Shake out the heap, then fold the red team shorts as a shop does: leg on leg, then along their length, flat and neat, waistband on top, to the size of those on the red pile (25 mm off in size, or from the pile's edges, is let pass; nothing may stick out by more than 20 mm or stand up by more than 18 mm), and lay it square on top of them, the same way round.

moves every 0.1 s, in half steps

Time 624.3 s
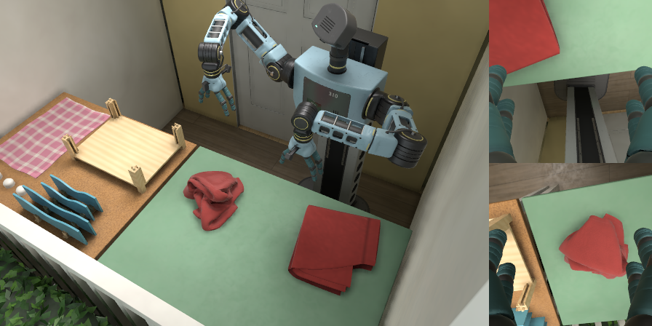C547 R459739548500600500577500437112t519434631i519566631m481566631r481434631e478687622 L532753479500600500423500564112t519566631i519434631m481434631r481566631e604711455

R503498500 L503500500
B502497502
B509488506
B518477512
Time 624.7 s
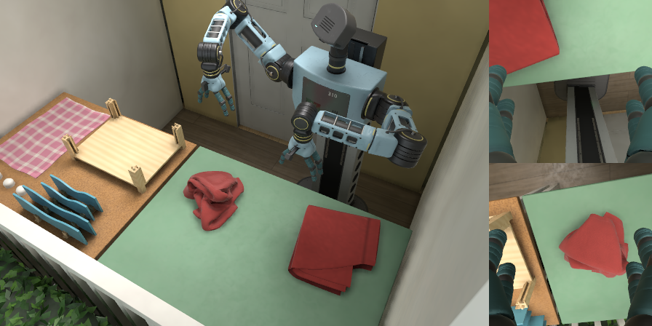C547 R457738547500600500578501438112t519434631i519566631m481566631r481434631e476687621 L531753478500600500422500563112t519566631i519434631m481434631r481566631e602711455

L493500501 B527466518
B534458523
B538452526
B539451527
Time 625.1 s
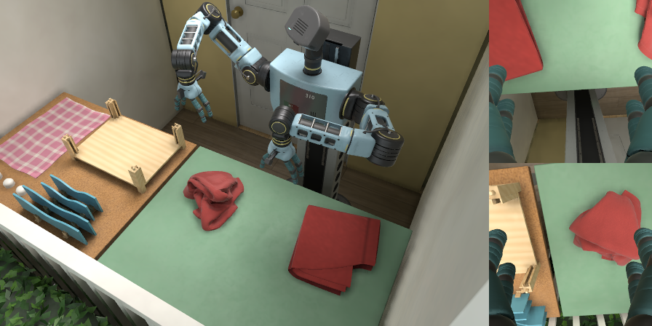C547 R434739539500600500582500443112t519434631i519566631m481566631r481434631e452687615 L513753475501600500418500557112t519566631i519434631m481434631r481566631e588711457

B538453526
B534458523
B528465519
B520474514
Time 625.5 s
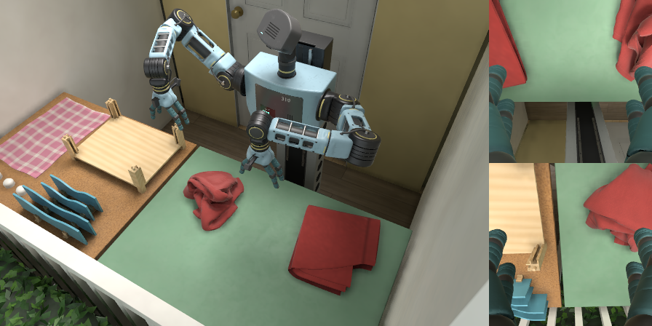C547 R415739529501600500586500448112t519434631i519566631m481566631r481434631e426687606 L497753471501600500415501552112t519566631i519434631m481434631r481566631e573711457

R508496503 B511485508
hold
hold
hold
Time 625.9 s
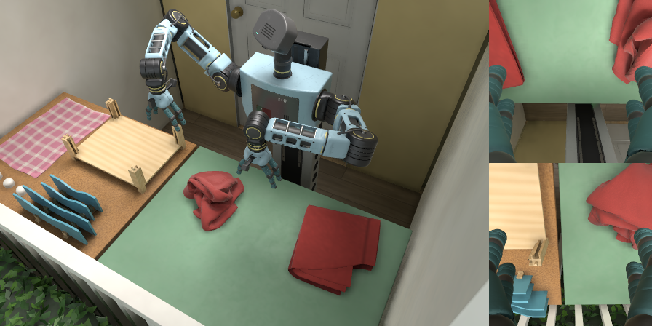C547 R414738529500600500586500449112t519434631i519566631m481566631r481434631e421687605 L497753471500600500414500551112t519566631i519434631m481434631r481566631e571711458

hold
hold
hold
hold
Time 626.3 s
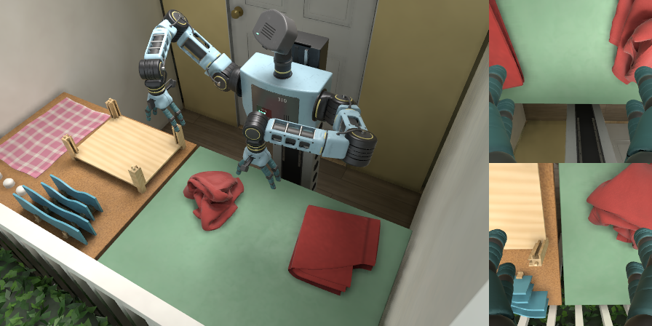C547 R412739528500600500586500449112t519434631i519566631m481566631r481434631e421687604 L495753471501600500414500551112t519566631i519434631m481434631r481566631e570711458

hold
hold
hold
hold
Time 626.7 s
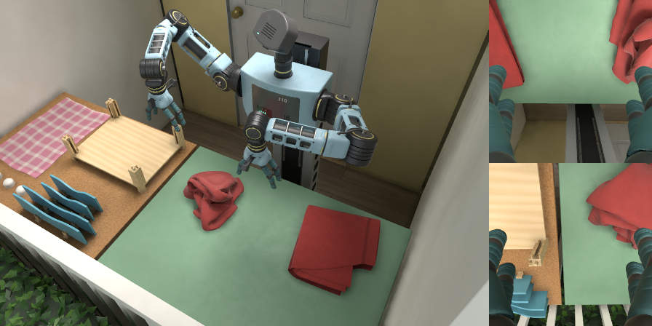C547 R413738528500600500586500449112t519434631i519566631m481566631r481434631e421687604 L496753471500600500414500551112t519566631i519434631m481434631r481566631e570711458

R501498501 L501498501
R503490503e500492497 L501490501e500492500
R504476501e500478497 L504476501e500478500
R504458501e500460497 L504460501e500462500
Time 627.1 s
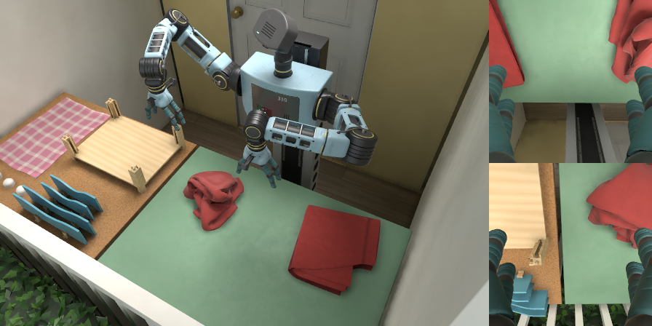C547 R413737528500600500586500449112t519434631i519566631m481566631r481434631e421687605 L496751471500600500414500551112t519566631i519434631m481434631r481566631e570710458

R503442500e501446496 L503442500e499448501
R501434501e501440496 L501434501e497442500
R501432501e501438496 L501432501e497440500
R501438501e500440497 L503438503e497440500
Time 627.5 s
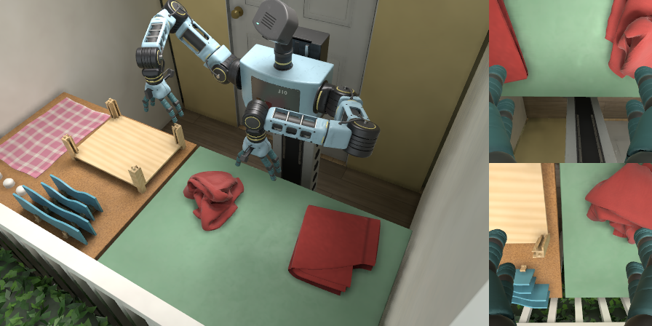C547 R413727528500600500586500449112t519434631i519566631m481566631r481434631e421678604 L496741471500600500414500551112t519566631i519434631m481434631r481566631e570701458

R503440500e500440497 L504440501e500442500
R504440501e500442497 L503442500e500442500
R504442501e500442497 L503442500e500444500
R504442501e500442497 L501442501e499444499
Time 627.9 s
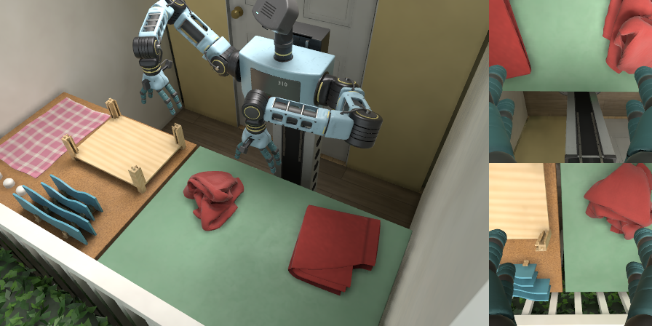C547 R413718528500600500586500449112t519434631i519566631m481566631r481434631e422669604 L496732470500600500414500551112t519566631i519434631m481434631r481566631e570692458

R501446501e499442499 L503446503e499444499
R501456501e496446499 L503456503e500448497
R501472501 L503472500
L503486500
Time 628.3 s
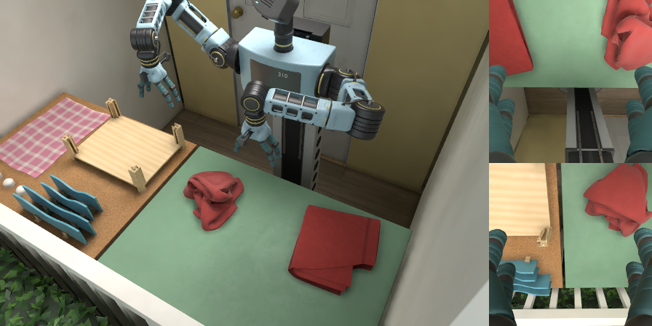C547 R413711528500600500586500449112t519434631i519566631m481566631r481434631e421661604 L496726471501600500414500551112t519566631i519434631m481434631r481566631e570684458

hold
hold
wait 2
R496498504496496499500
R482500507490490498500e493514515
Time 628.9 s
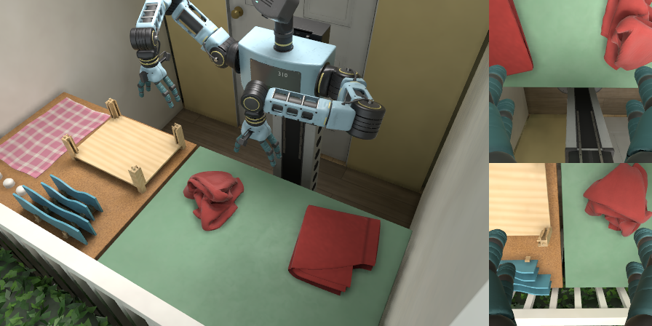C547 R413711528500600500586500449112t519434631i519566631m481566631r481434631e421660605 L496725471500600500414500551112t519566631i519434631m481434631r481566631e570683458

R463504511482482495500e488530531
R446510513475472494500e482546542
R432522513466460494500e475568552
R423536510458446496500e469590555
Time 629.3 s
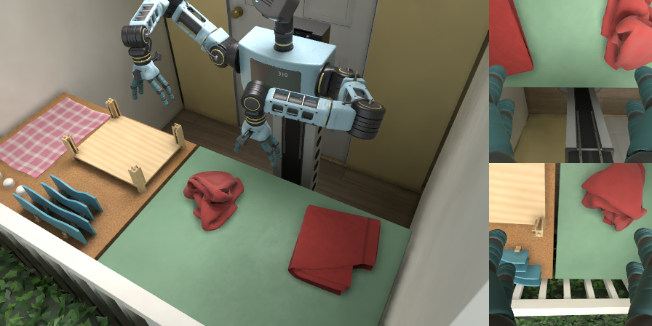C547 R405712530505599488592491461112t519434631i519566631m481566631r481434631e418667611 L496725471500600500414500551112t519566631i519434631m481434631r481566631e570683458

R424554499449432499500e464610549
R430572479443418505500e457630533
R447590451439404515500e452646511
R475602416436392526500e447654482
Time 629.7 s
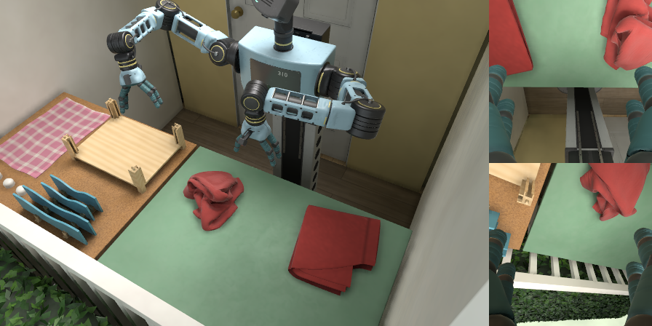C547 R394722527515592464599486504112t519434631i519566631m481566631r481434631e412686617 L496725471500600500414500551112t519566631i519434631m481434631r481566631e570683458

R509606377433378537500e447654445
R549606341434366547500e445644406
R588606320441358551500e451626366
R622610321458358552500e460594335
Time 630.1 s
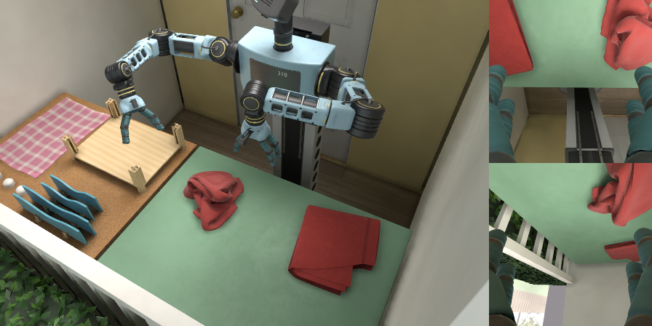C547 R397739506529581448574516566112t519434631i519566631m481566631r481434631e404709606 L496725471500600500414500551112t519566631i519434631m481434631r481566631e570683458

R643612337478360552500e473560311
R651608362495364555500e489524305
R642596391505368559500e506494305
R619578416512376564500e521470318
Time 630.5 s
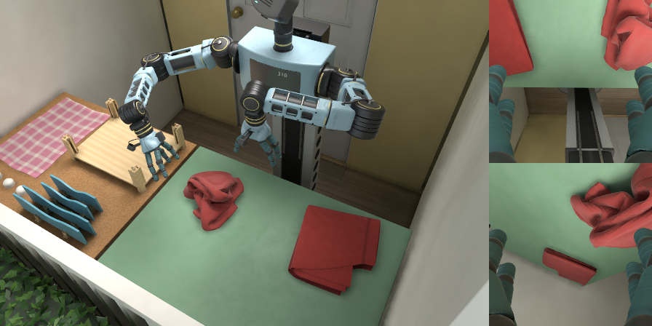C547 R419756483539586468504533594112t519434631i519566631m481566631r481434631e401716577 L496725470501600500414500551112t519566631i519434631m481434631r481566631e570683458

R589558436514388567500e532452338
R559540451516400565500e541442358
R533524465515416561500e541442388
R515512475513434554500e538448413
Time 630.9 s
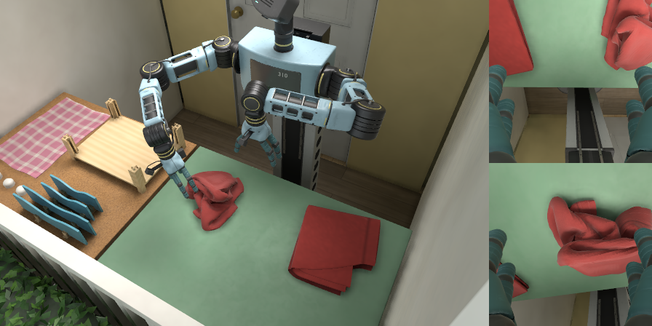C547 R430765475519598493443516580112t519434631i519566631m481566631r481434631e406709554 L496725470500600500414500551112t519566631i519434631m481434631r481566631e570683458

R502502482509452541500e534458437
R499498490507470527500
hold
R500498500501494507500
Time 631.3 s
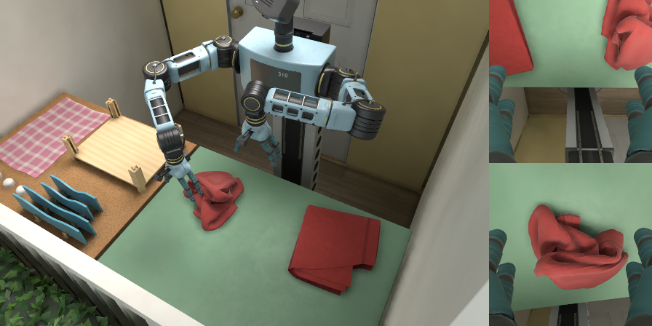C547 R430766472501600500425501566112t519434631i519566631m481566631r481434631e410703547 L496725470500600500414500551112t519566631i519434631m481434631r481566631e570683458

hold
hold
R501498501
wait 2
R503496503
hold
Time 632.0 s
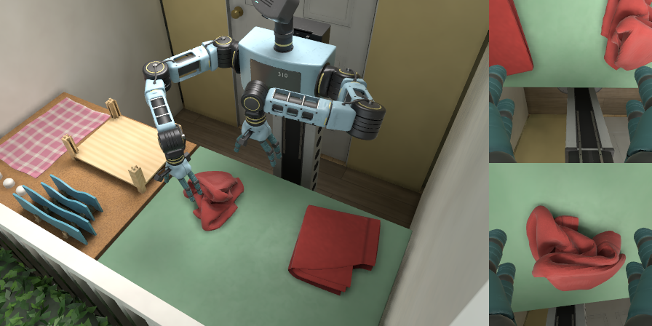C547 R430765472500600500425500566112t519434631i519566631m481566631r481434631e410703546 L496725470500600500414500551112t519566631i519434631m481434631r481566631e570683458

hold
hold
Rt500501500i500499500m500499500r500501500
R501502504500506500500t500512500i500488500m500488500r500512500
R500504508500512500500
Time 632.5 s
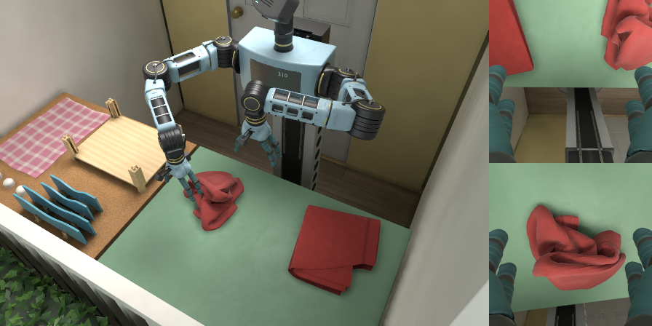C547 R430765472500600500425500566109t519438632i519563632m481563632r481437632e410703546 L496725470500600500414500551112t519566631i519434631m481434631r481566631e570683458

R498508513500520500500t500511500i500489500m500489500r500511500
R497510517500526500500t500511499i500490499m500490499r500510499
R495512521500536500500t500511500i500489500m500489500r500511500
R497516525500542500500t500511500i500489500m500489500r500511500
